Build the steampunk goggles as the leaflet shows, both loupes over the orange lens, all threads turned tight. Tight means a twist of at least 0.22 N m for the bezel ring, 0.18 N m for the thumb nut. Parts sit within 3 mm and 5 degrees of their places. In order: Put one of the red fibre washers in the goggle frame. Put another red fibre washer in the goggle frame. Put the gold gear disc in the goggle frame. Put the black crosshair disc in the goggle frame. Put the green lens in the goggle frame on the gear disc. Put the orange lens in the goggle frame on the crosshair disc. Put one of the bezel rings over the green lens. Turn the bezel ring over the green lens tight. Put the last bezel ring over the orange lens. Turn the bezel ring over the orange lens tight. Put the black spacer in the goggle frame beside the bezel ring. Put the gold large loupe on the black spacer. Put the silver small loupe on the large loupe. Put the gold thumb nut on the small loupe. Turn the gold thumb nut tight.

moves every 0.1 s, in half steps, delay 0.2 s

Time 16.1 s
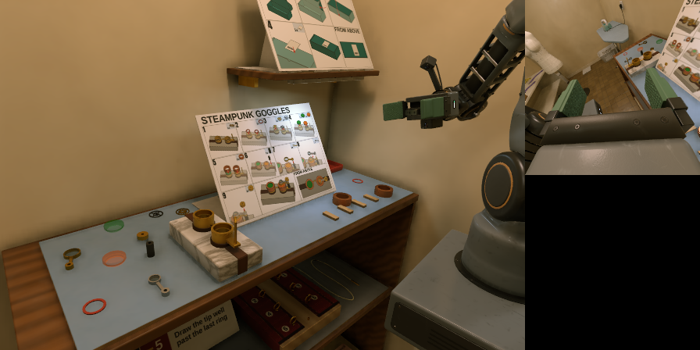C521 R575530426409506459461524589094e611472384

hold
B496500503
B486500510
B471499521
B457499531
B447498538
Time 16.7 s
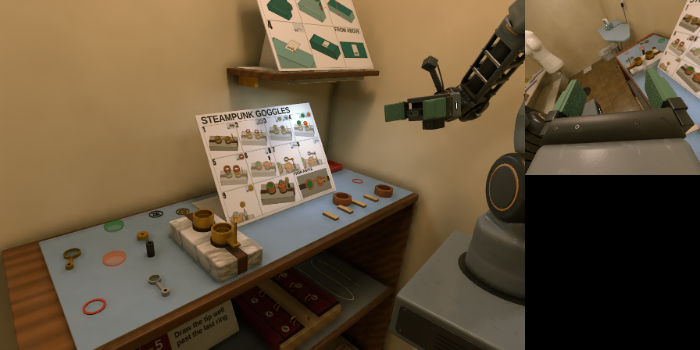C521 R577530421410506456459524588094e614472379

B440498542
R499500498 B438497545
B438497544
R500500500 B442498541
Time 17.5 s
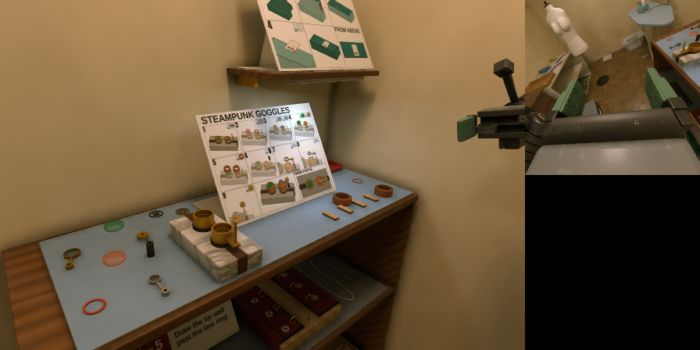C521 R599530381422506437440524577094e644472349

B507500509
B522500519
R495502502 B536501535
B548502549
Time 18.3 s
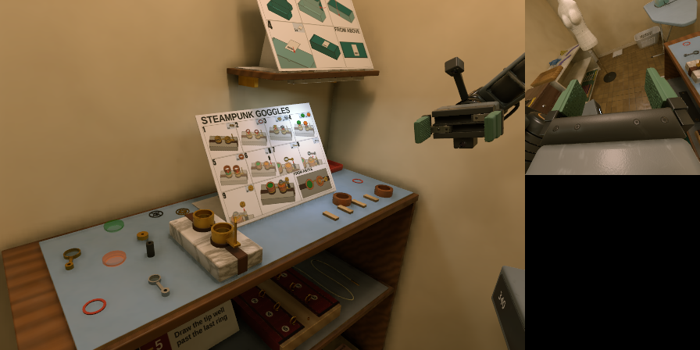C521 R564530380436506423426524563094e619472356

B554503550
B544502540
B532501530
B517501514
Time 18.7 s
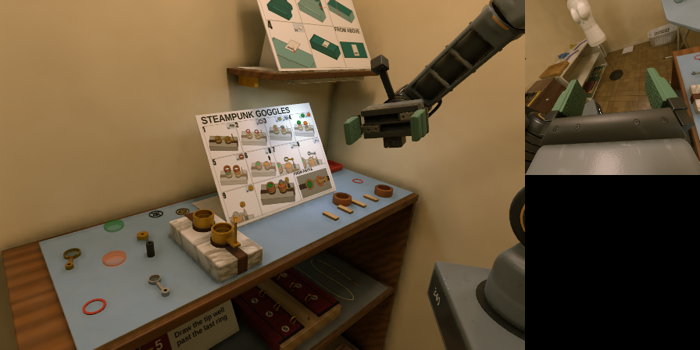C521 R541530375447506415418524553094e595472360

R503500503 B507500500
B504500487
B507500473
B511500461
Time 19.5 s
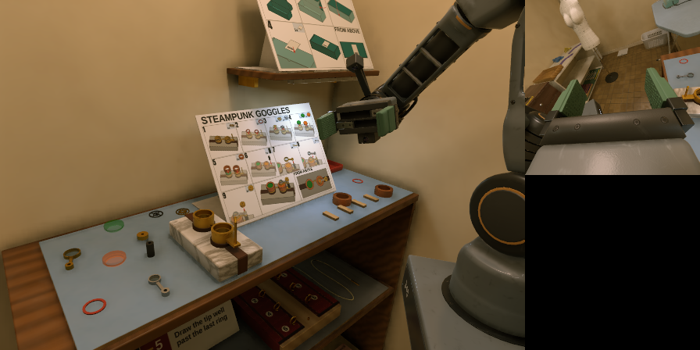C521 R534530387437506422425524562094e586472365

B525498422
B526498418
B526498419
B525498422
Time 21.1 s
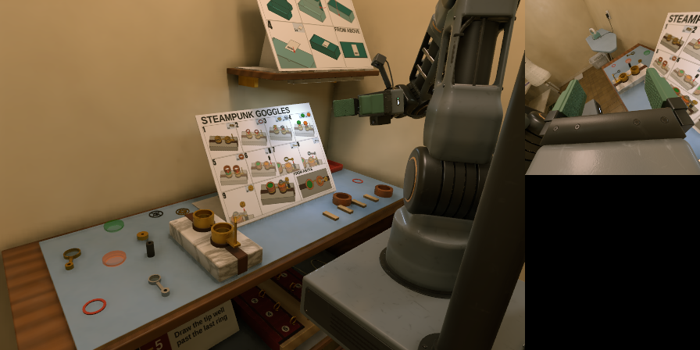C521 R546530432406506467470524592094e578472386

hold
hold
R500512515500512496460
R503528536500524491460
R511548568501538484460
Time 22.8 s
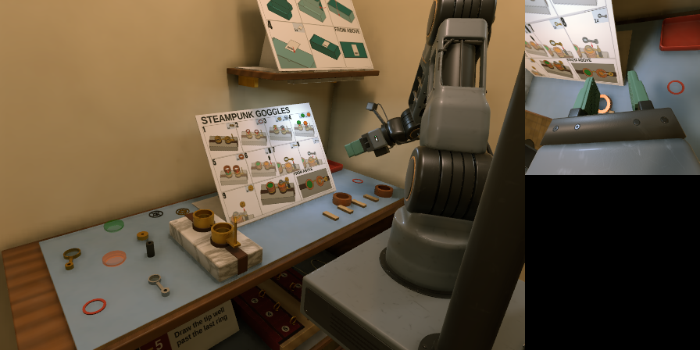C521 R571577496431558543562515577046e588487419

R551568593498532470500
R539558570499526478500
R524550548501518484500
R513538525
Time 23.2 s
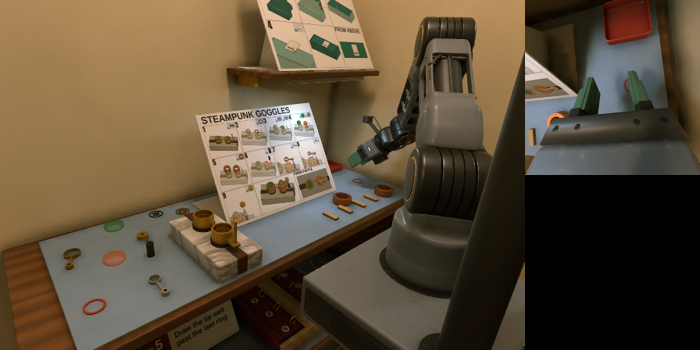C521 R582591515454571554578503562046e589497430

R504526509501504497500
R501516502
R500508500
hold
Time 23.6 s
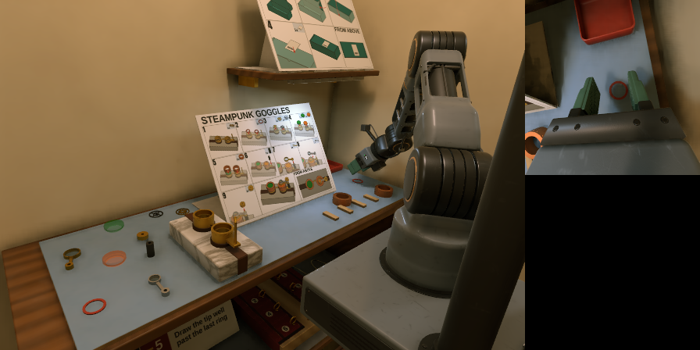C521 R583597518459572556581500559046e589501433

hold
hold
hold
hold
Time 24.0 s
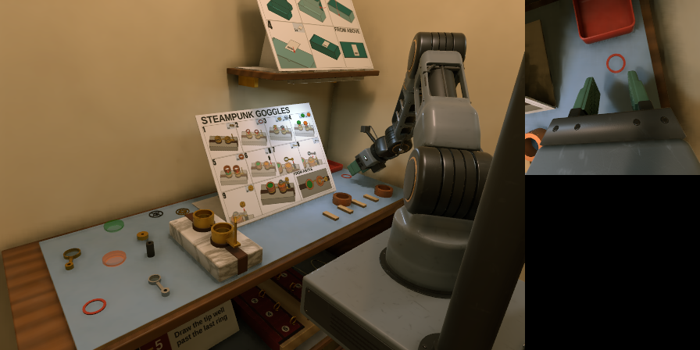C521 R583598518459572556581500559046e589502433

R490496511500498500500
R480492524500496500500
R473490537500494500500
R469488543503494501500
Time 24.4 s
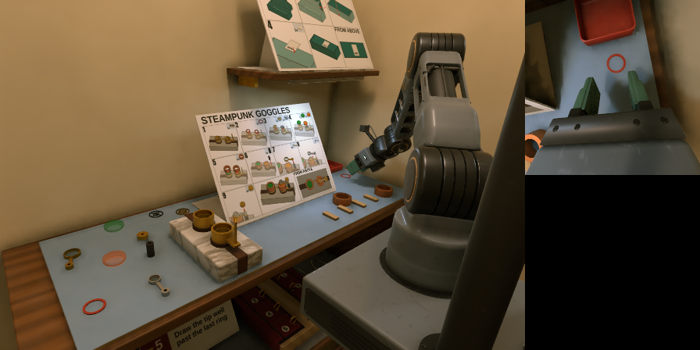C521 R582597521458572555580500560046e588502434

R472488539503496501500
R476492530500496500500
R488504517500498500500
R496514506
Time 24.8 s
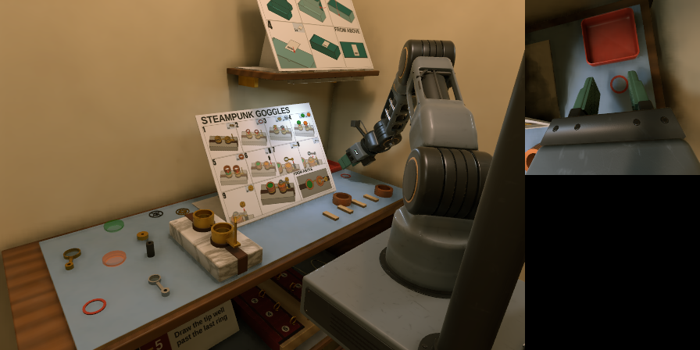C521 R576595529456572554578500563046e586506437

R498514501
R500510500
hold
hold
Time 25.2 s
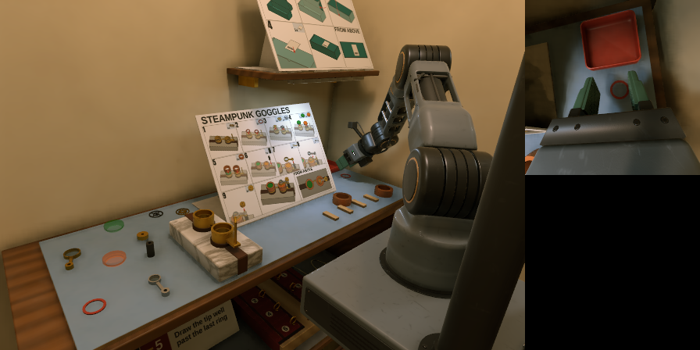C521 R575598529456571554578500563046e586508438

hold
R502518505
R508536512
R507540510
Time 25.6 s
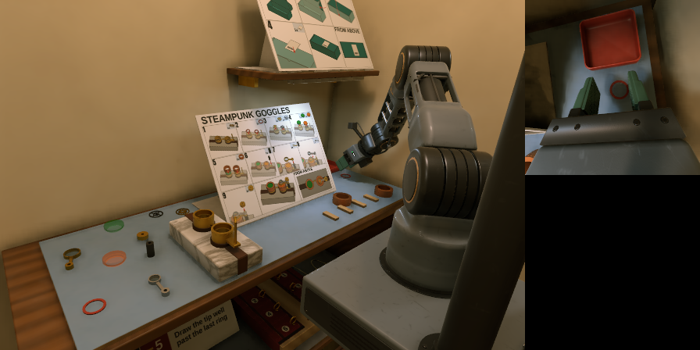C521 R576600530456571554578500563046e586509439

R503528503
R500514500
hold
R500504500
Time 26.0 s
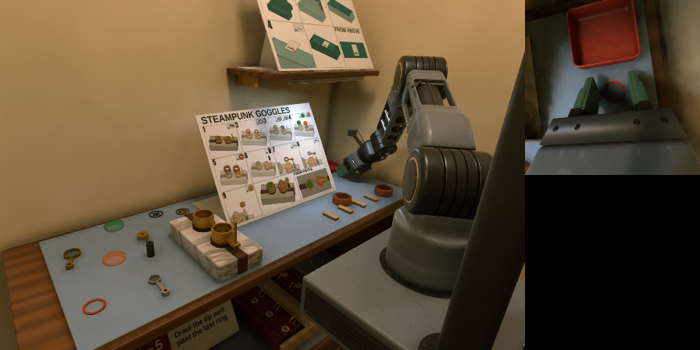C521 R576605531456571554578500563046e587514441

hold
R500504500500500500486
hold
hold
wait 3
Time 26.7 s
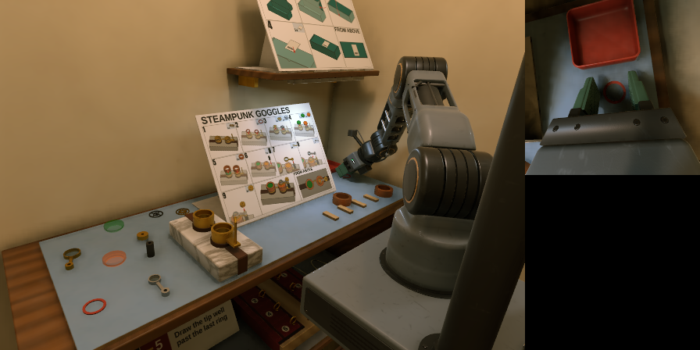C521 R576605531455571554578501563043e587514441

hold
hold
R500490500
R499474494499498498500
R493454470500492500500
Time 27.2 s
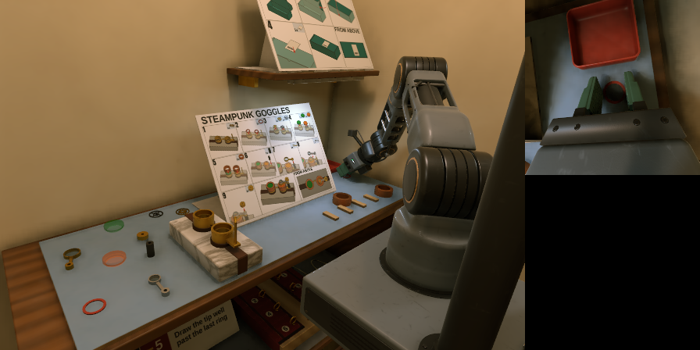C521 R576605531456571554578500563036e587513441

R488444440498484501500
R477444407496476502500
R466450386496470502500
R452456379496468502500
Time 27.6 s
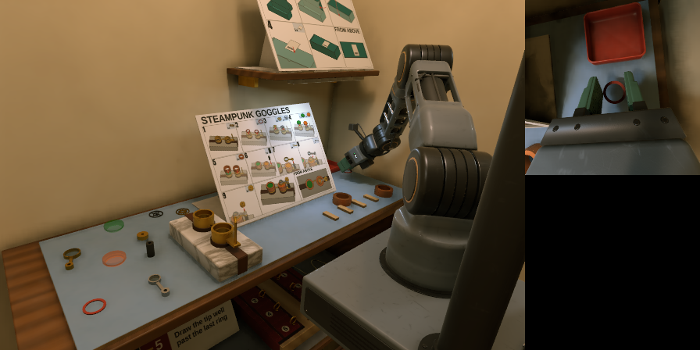C521 R575595523452572551573500569036e586501434

R439462380496468502500
R426468386498470501500
R415474391498470501500
R405480398497470499500
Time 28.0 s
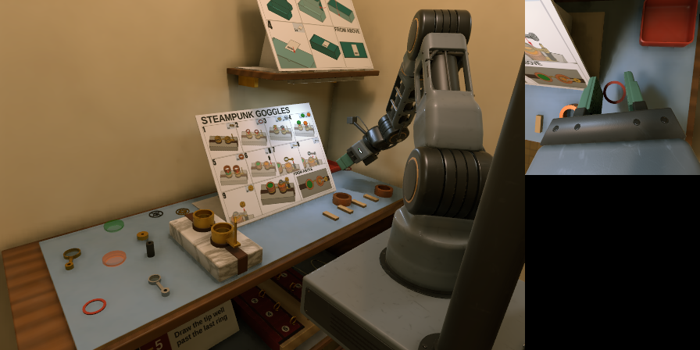C521 R564586498442572538557502582036e582488421

R397484404497470499500
R392488408497470499500
R391490409498470501500
R391492409498470501500
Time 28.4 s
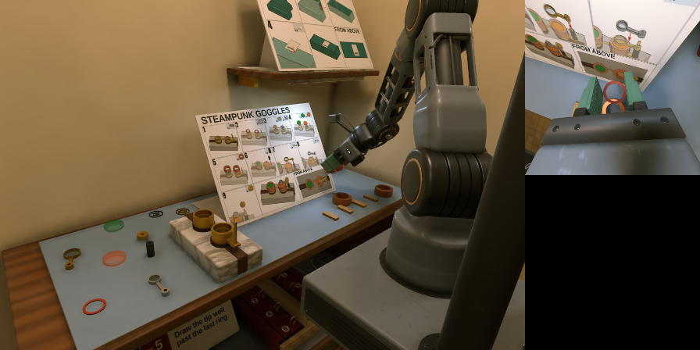C521 R544582478436572525539502592036e574480410

R391492409499470503500
R392492408501470502500
R396492407501470502500
R397490404499472503500
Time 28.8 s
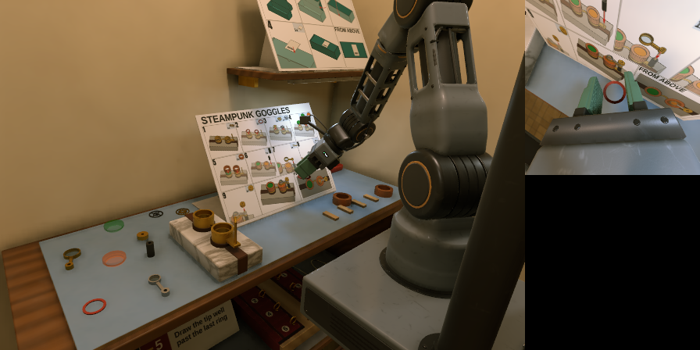C521 R522581459432572511519503598036e566477403

R397490404499474503500
R420494425501478502500
R458498462
R490498492
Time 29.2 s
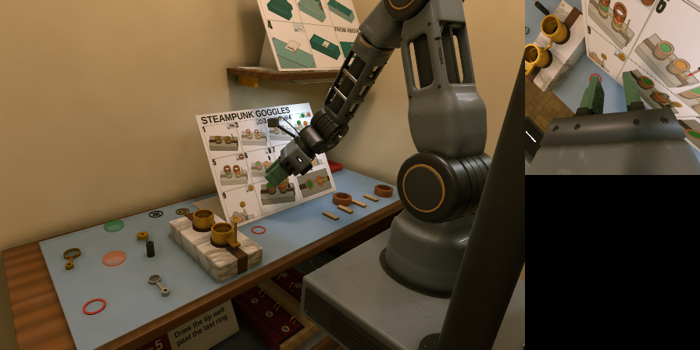C521 R501579440431572498500502600032e560476396

hold
R499502498500500500510
R497516488
R494532476501498497500
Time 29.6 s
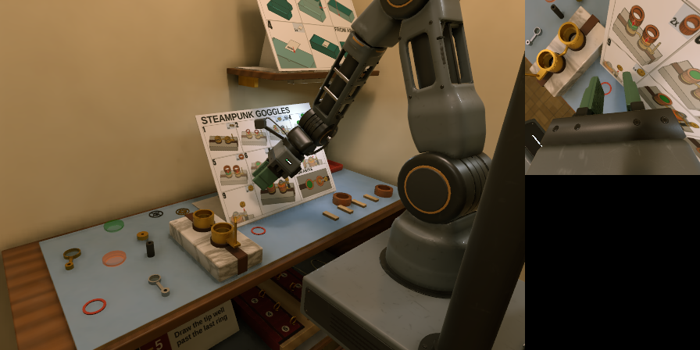C521 R498579438430572496497502600032e559476396

R488550464502496495500
R484566455503494492500
R486564460503494492500
R491554471502496495500
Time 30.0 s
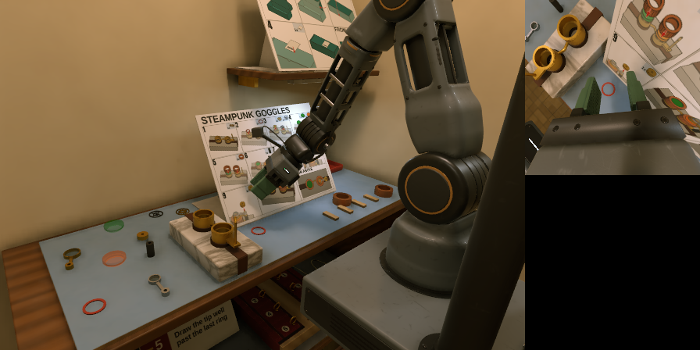C521 R496587432432574496495501600042e554478399

R497540484501498497500
R499530494
R500518500
R501510502
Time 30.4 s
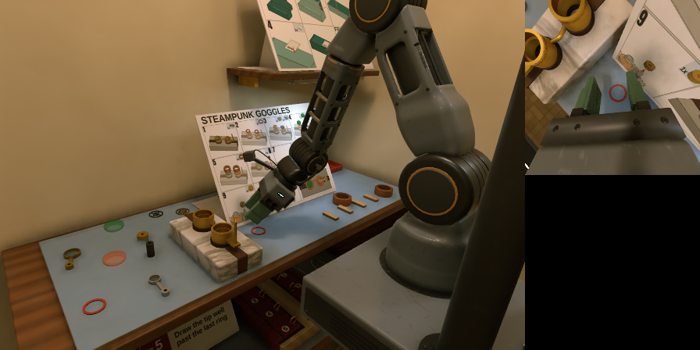C521 R495597427435576495492500600042e548482404

hold
R500502500
hold
hold
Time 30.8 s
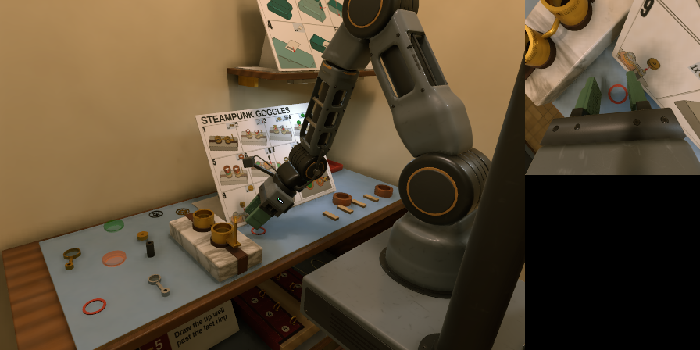C521 R495599427435576495492500600042e547483405

hold
R506514504
R512528508
R510532507
R503524501
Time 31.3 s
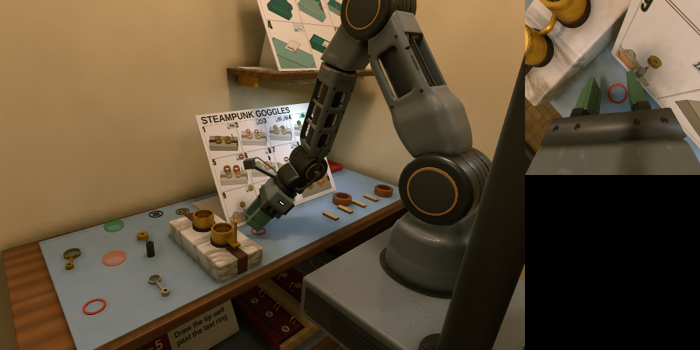C521 R496602428435576495492500600042e546485407

R500512500
hold
hold
R500504500499500498490
hold
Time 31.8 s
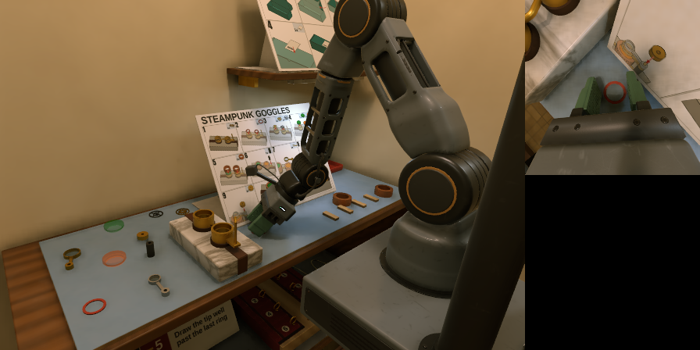C521 R496604428435576495492500600042e545486410

R500504500502500499500
hold
hold
hold
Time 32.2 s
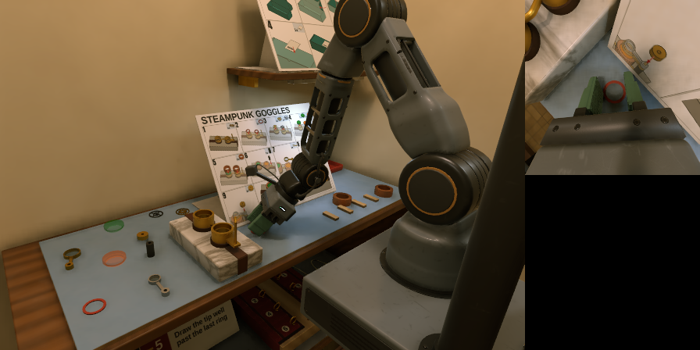C521 R496604428435576495492500600036e545486410

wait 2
R498490501
R497476499
R486454493498498501500
R471440485499496503500
R448430473499492503500
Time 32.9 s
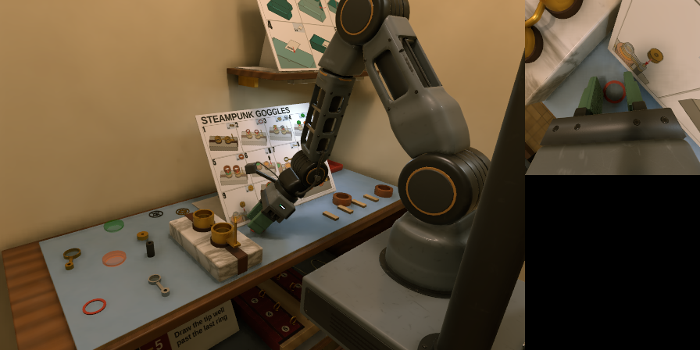C521 R496601428435576495492500600035e547483406

R431424465498492505500
R419424462498492505500
R415432464499492503500
R414452465502492499500
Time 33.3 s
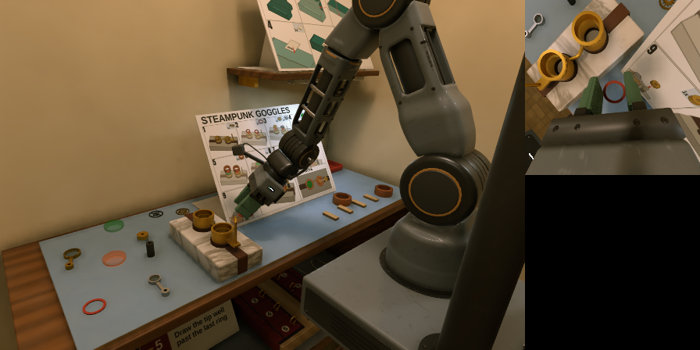C521 R484587422434574491487501599035e550478394

R417476467501494497500
R435500473501496497500
R456516480501496497500
R478522490
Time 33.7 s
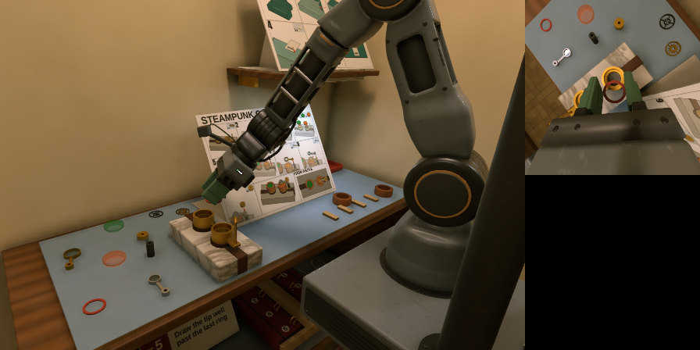C521 R467579415436575488482500598035e545478390

R493522499
R501516502
R503510501
hold
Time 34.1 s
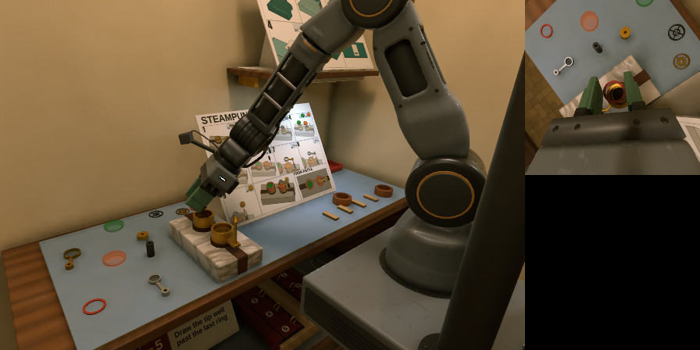C521 R463583413436576488481500598035e541480392

hold
hold
hold
hold
R507504506
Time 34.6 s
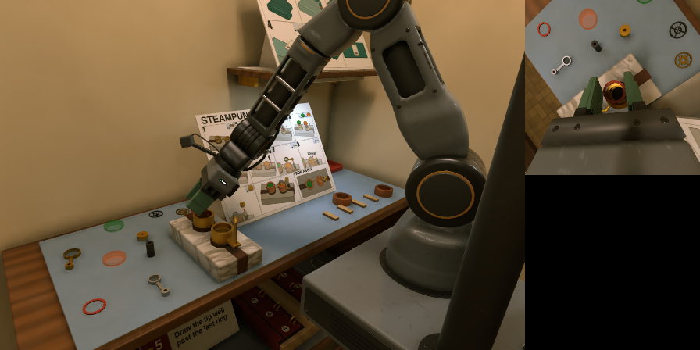C521 R463584413436576488481500598035e541481392

R514510511
R513514509
R506514504
R503510501
hold
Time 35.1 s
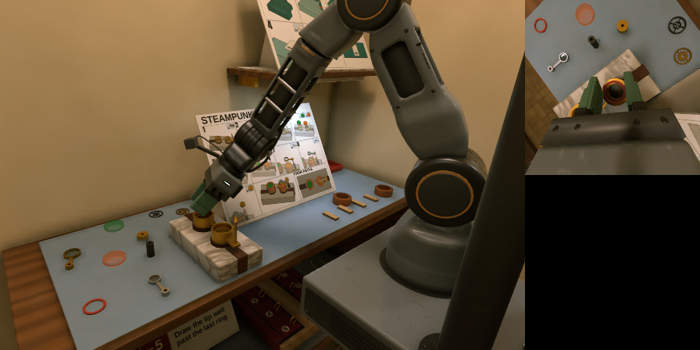C521 R465586415436576487481500598035e540481393

hold
hold
R500500500500500500511
hold
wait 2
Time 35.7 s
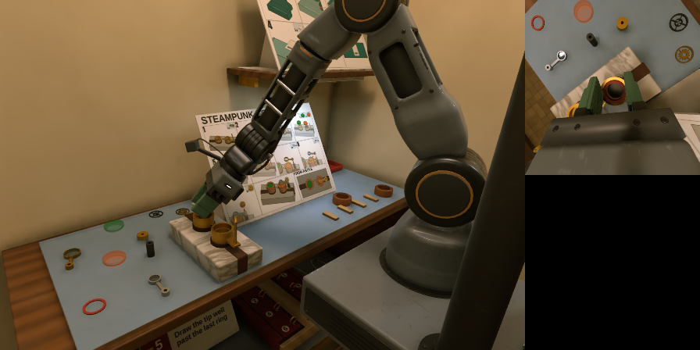C521 R465587415436576488481500598035e540482394

hold
hold
R500498500
R500488500
R496478495
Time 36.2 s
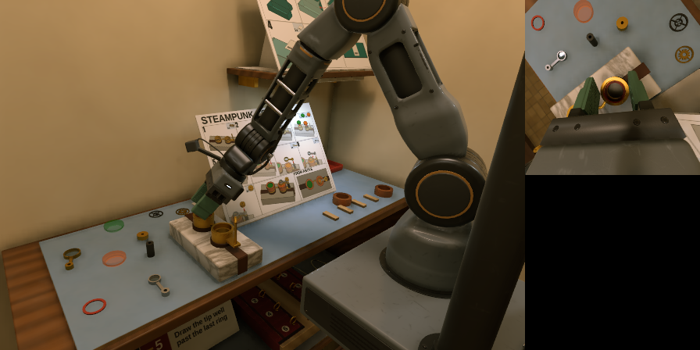C521 R465587415436576488481500598046e540481394

R477474473500494500500
R455480446499486503500
R436496417497478503500
R428514401497474503500
